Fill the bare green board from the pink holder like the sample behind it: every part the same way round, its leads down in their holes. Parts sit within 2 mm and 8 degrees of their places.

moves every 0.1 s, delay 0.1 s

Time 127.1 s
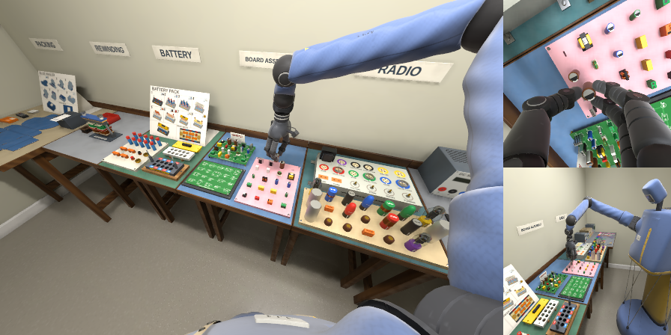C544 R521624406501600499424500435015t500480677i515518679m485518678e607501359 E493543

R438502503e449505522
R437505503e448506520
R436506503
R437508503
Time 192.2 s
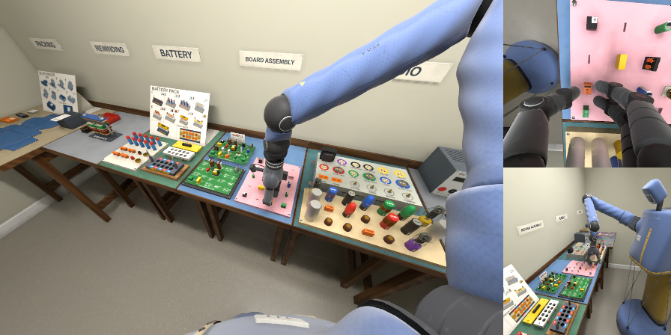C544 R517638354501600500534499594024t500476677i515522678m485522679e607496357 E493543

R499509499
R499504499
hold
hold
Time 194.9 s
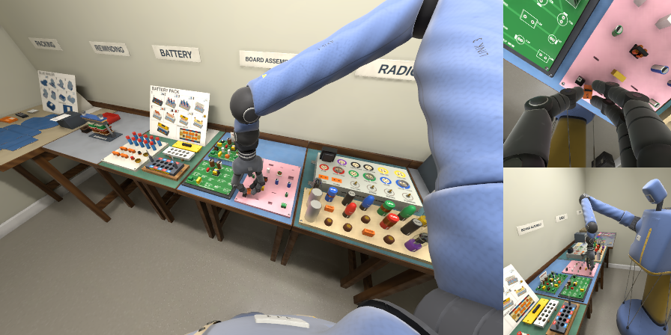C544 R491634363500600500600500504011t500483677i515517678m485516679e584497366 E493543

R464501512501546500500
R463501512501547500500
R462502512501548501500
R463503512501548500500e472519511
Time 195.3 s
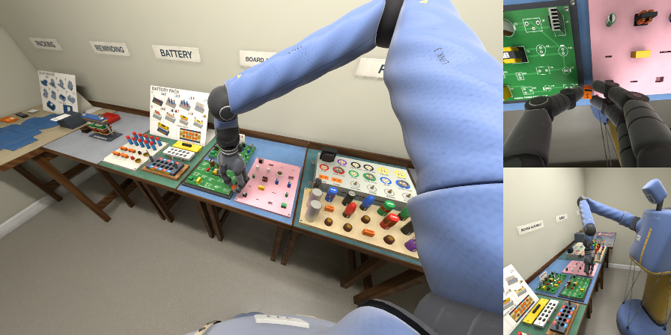C544 R475635369500600500578500437011t500483677i515517678m485516679e571504371 E493543

R463503512500548500500e470517509
R462502511500547500500e471518508
R463502511501546501500e473521508
R468502510501541500500e475517506
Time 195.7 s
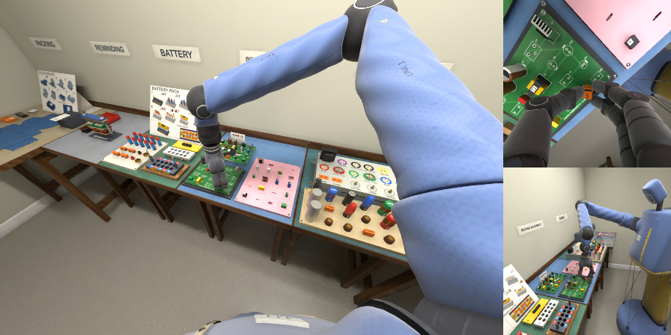C544 R459636375500600499517499401011t500483677i515517678m485516679e557511374 E493543

R473502508501535500500
R480502506501525500500
R488501503501516501500
R493499501500508501500
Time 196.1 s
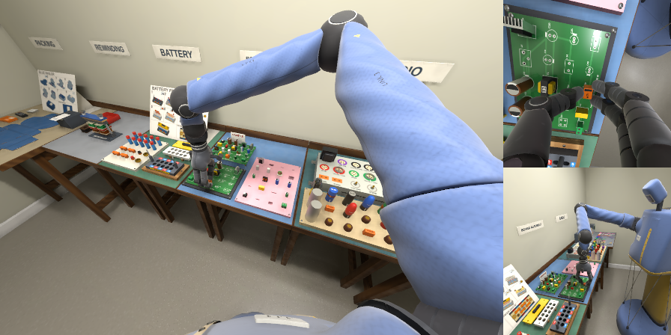C544 R449638378500600500470500404011t500483677i515517678m485516679e550516376 E493543

R497499500500503500500
hold
hold
hold
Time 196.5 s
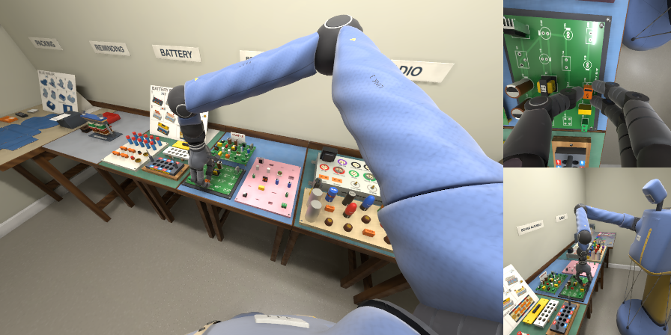C544 R448638379500600500466500406011t500483677i515517678m485516679e550517376 E493543

hold
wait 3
R499500499500498501500
R500502500500496502500
R500504500499496501500
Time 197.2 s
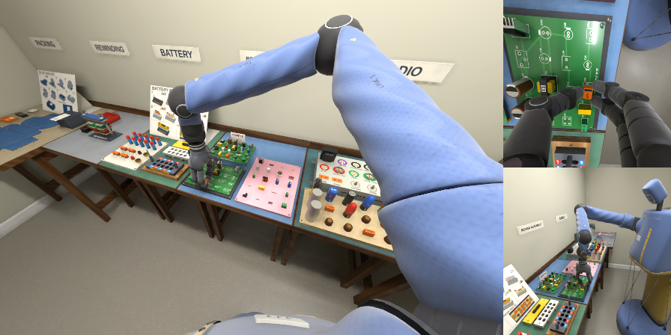C544 R448638379499600500468499405011t500483677i515517678m485516679e551517376 E493543

R499506499
R498505498500500500500
R499503498
hold
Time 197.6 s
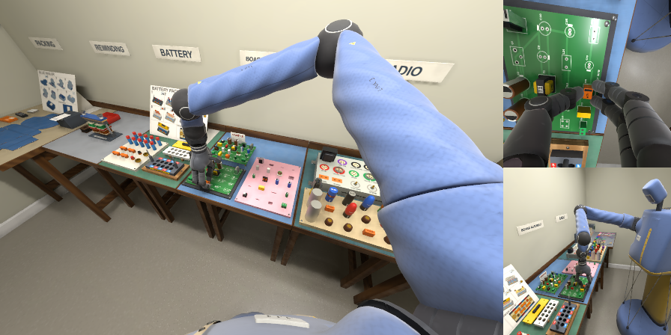C544 R448641379498600499470498405011t500483677i515517678m485516679e551519376 E493543

hold
hold
hold
hold
R499499499
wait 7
Rt500502500i500498500
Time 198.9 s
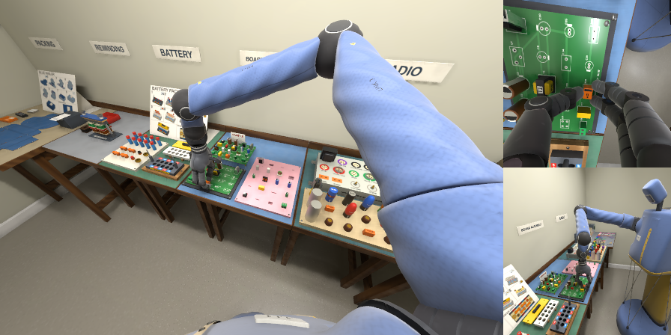C544 R448641379498600499470498405011t500483677i515517678m485516679e551519376 E493543

Rt500501500i500499500m500499500
Rt500499500i500501500m500501500
Rt500498500i500502500m500503500
Rt500497500i500504500m500504500
Rt500495500i500505500m500505500
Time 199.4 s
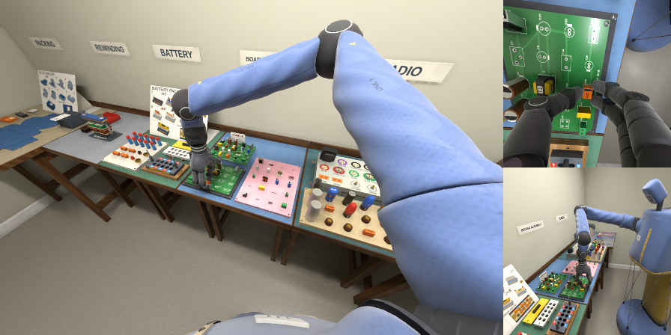C544 R448641379498600499470499405014t500481677i515519679m485518679e551519376 E493543

Rt500490500i500507500m500508500
Rt500490499m500506499
Rt500491499
Rt500496500
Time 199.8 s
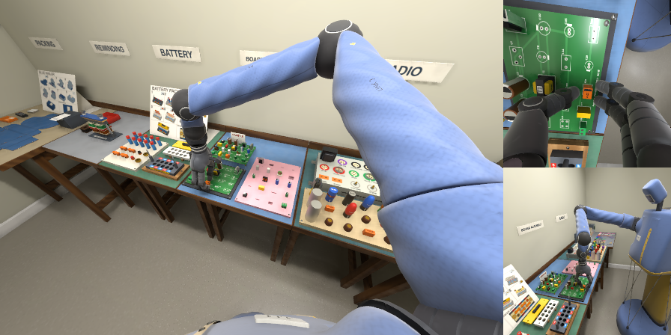C544 R448641379498600499470499405031t500472676i515525679m485525678e551519376 E493543

R499498499t500501500
R499494499t500503500
R499489499t500503500
R499483499
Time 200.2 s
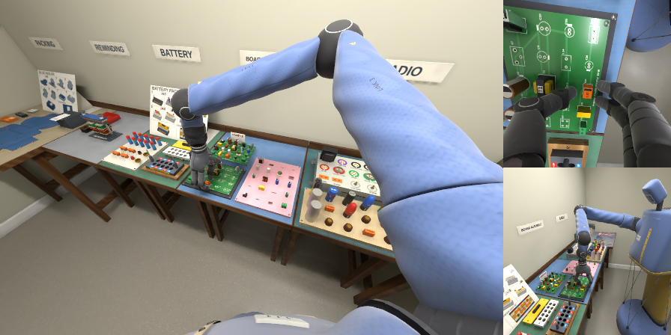C544 R448639379498600499470499405032t500472676i515526679m485526678e551518376 E493543

R499480499
R499482499
R499486499
hold
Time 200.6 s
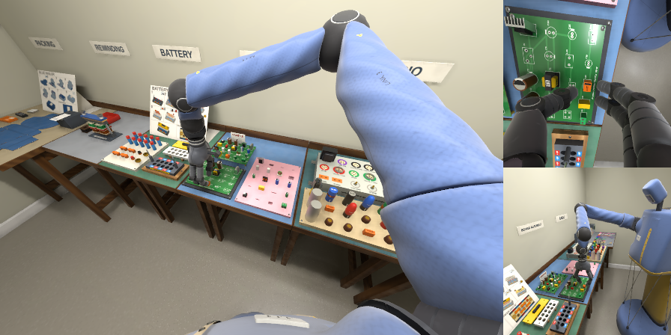C544 R447632379498600499470499405031t500473676i515526679m485526678e552513375 E493543

hold
hold
hold
hold
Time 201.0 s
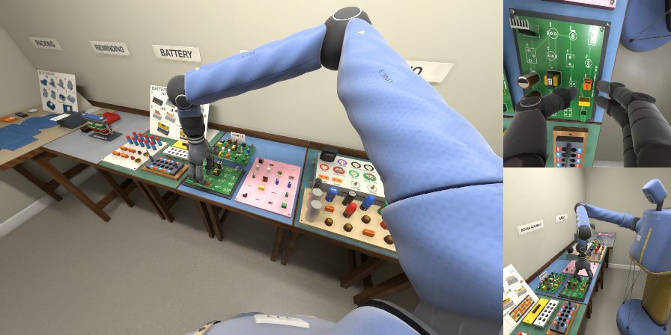C544 R448631379498600499470499405031t500473676i515526679m485526678e552513375 E493543

hold
R500499499
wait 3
Rt500496502i500504501m500504502
Rt500480506i500520504m500520505
Rt500460506i500543504m500543505
Rt500448500i500550500m500550500
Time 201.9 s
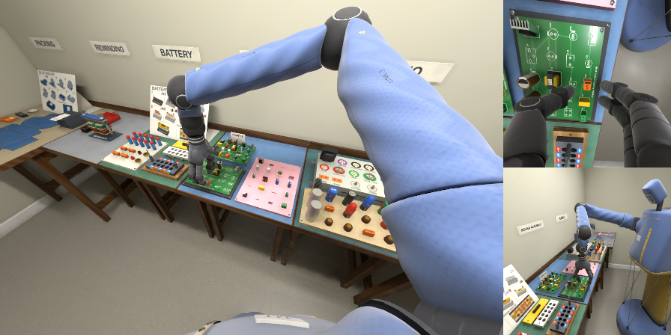C544 R448631379498600499470499405071t500453682i515546683m485546683e552513375 E493543

Rt500458495i500544495m500544495
Rm500526494
Rt500487496
Rt500493498
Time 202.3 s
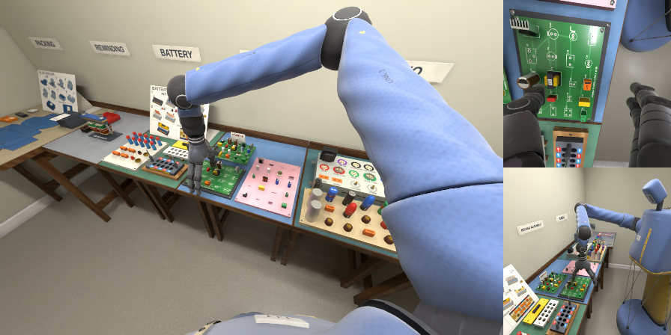C544 R448631379498600499470499405152t500411678i515589679m485589679e552513375 E493543

Rt500498499i500500499m500500499
R500499498t500510500i500491500m500491500
R501499498t500512500i500488500m500488500
R505499497t500511500i500489500m500488500
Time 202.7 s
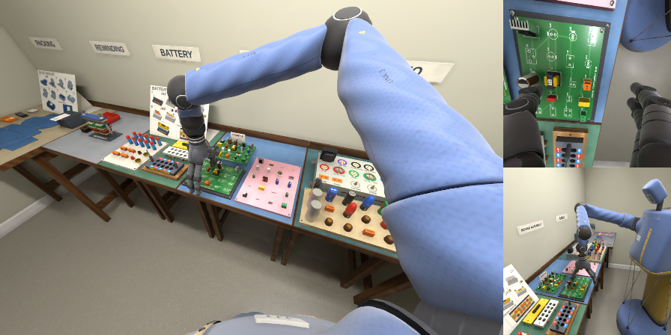C544 R448631379498600499470499405142t500417677i515581679m485581678e553513375 E493543

R509499495t500509499i500489499m500489499
R512498494i500489500m500489500
R513498494t500506500i500489500m500488500
R514499494500501499500t500506500i500488500m500487500e512498499
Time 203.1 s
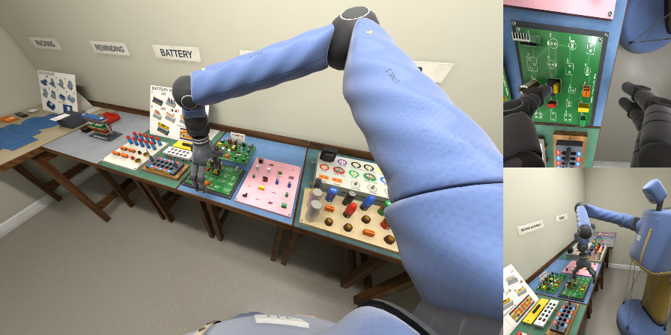C544 R453631377498600499470499405119t500426677i515567678m485567678e558513375 E493543

R514499494t500508500i500488500m500488500
R514499494t500508500i500488500m500488500
R514499494t500509500i500488500m500488500
R514498494t500509500i500488497m500488496
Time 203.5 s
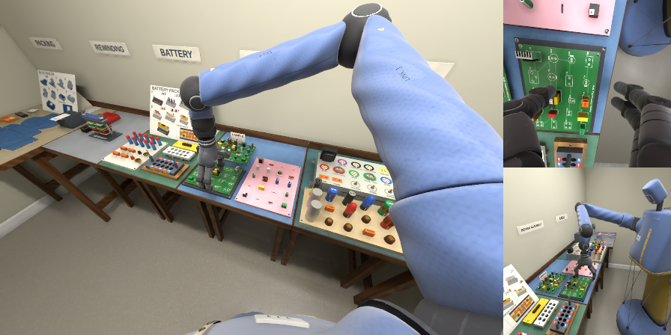C544 R460631375499600499469499405095t500436677i515553678m485552678e564512374 E493543

R514498493500501500500t500509500i500488492m500488491
R514499493t500510500i500487485m500487483
R515499494t500510500i500488485m500488486e510492496
R514499494500500499500t500511495i500490490m500490491e507481493
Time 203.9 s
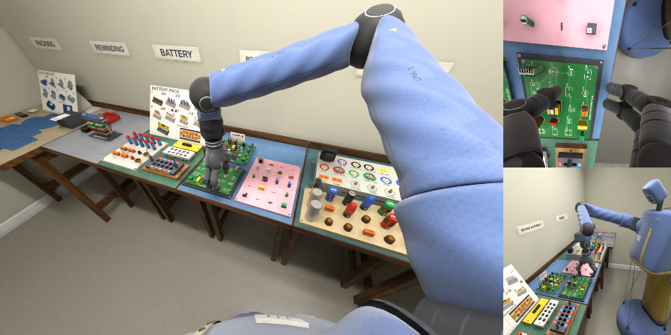C544 R466631372499600499468499405065t500448677i515535664m485534663e569510373 E493543

R513498493t500512489i500490496m500490497e508483493
R514498494500501500500t500512485i500490499m500489500
R515499494500501500500t500512487i500495500m500495500
R515500494t500510492i500495500m500495500
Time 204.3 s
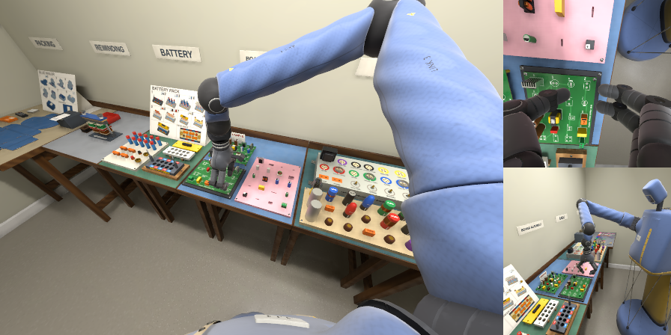C544 R473631370499600500467499406038t500464662i515524660m485523660e575506371 E493543

R514501494t500507497i500496500
R514503494500501499500t500505499
R514505493t500505500
R514507493t500504500i500501500
